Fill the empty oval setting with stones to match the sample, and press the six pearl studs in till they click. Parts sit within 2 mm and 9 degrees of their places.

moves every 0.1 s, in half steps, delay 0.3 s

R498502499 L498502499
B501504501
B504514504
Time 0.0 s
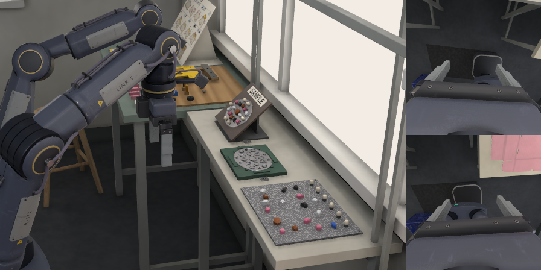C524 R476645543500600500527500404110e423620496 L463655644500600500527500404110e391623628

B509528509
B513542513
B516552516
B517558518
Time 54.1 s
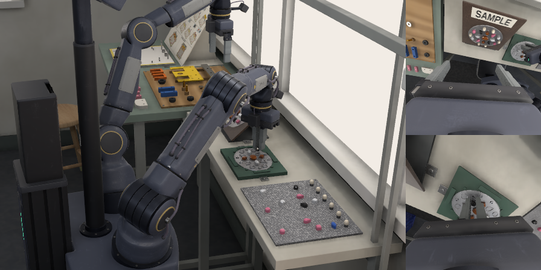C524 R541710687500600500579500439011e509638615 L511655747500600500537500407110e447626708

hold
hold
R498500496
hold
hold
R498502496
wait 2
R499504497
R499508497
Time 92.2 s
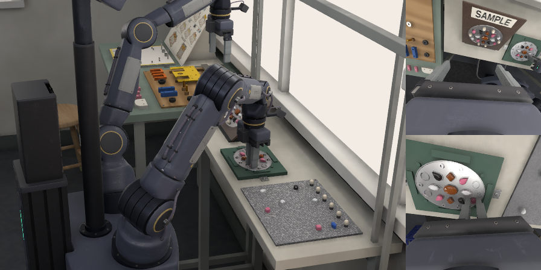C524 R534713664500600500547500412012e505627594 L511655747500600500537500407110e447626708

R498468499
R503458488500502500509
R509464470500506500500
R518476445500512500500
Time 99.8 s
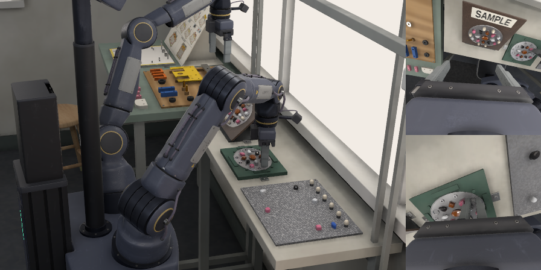C524 R544713666500600500498500400012e507630599 L511655747500600500537500407110e447626708

hold
hold
R497500498
hold
R497496498
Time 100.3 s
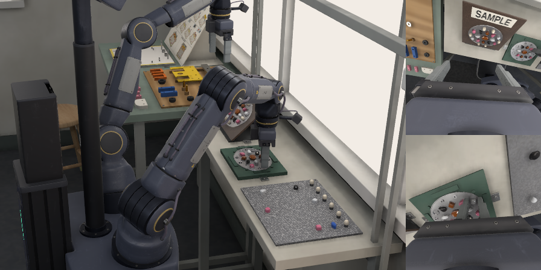C524 R544714666500600500498500400022e507630599 L511655747500600500537500407110e447626708

R498480499
R499462497501500498509
R508458484
R517468466
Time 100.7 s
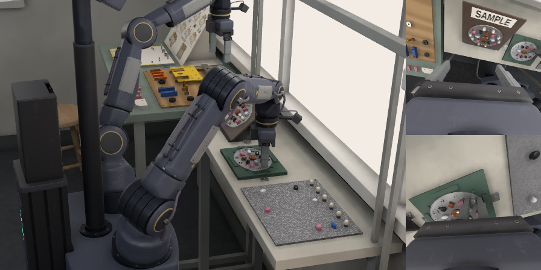C524 R544713666500600500498500400017e507630599 L511655747500600500537500407110e447626708

R532480445
R539492430
R545500420
R548504415500498500500
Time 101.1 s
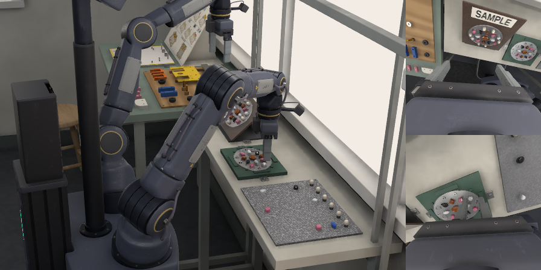C524 R546706663500600501498501400026e506628596 L511655747500600500537500407110e447626708

R549506413
R549506413
R553506410
R549506413498498499500
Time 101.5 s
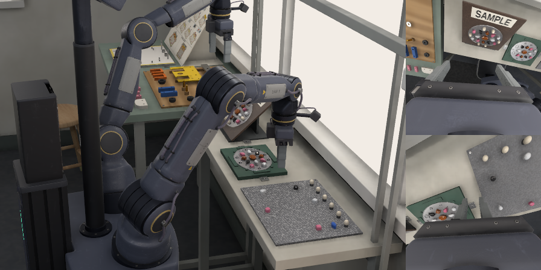C524 R555705647500600501498501400026e506627586 L511655747500600500537500407110e447626708

R545510420
R540514428
R532520445500500500500
R522522460
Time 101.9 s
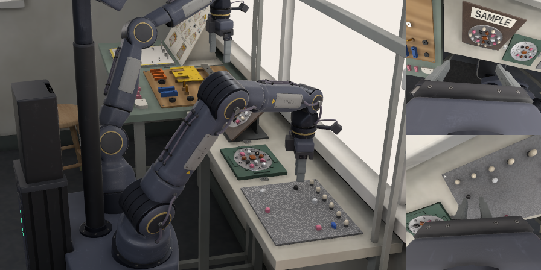C524 R567706627500600500500500400026e507627577 L511655747500600500537500407110e447626708

R511516479
hold
hold
hold
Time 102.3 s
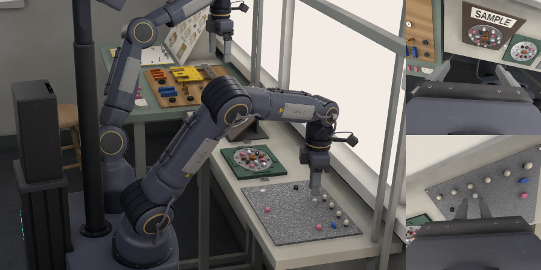C524 R574710616500600500500500400026e509628574 L511655747500600500537500407110e447626708

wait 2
R496500500
hold
R497500501
hold
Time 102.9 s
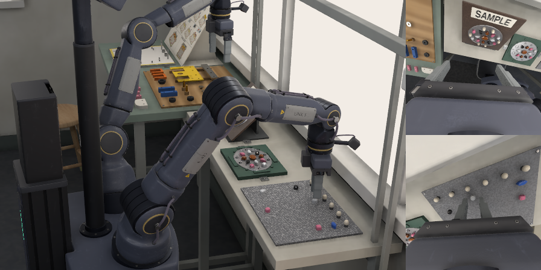C524 R574710616500600500500500400026e509628574 L511655747500600500537500407110e447626708

hold
R498514499
R497524498
R497528498
R497522498500502500500
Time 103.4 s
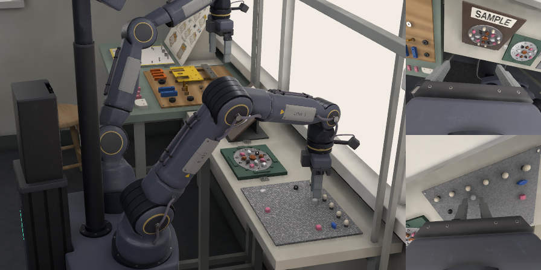C524 R574711617500600500500500400026e509628574 L511655747500600500537500407110e447626708

R498512499
R498504499500500500500
hold
R497500501500500500474
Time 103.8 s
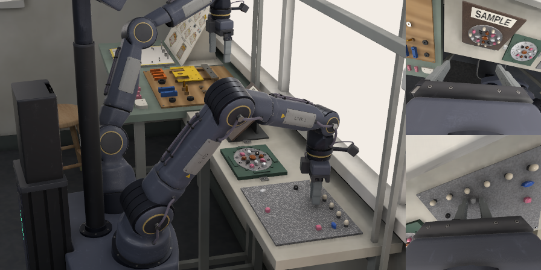C524 R574715616500600500499500400026e511629575 L511655747500600500537500407110e447626708

hold
hold
hold
hold
hold
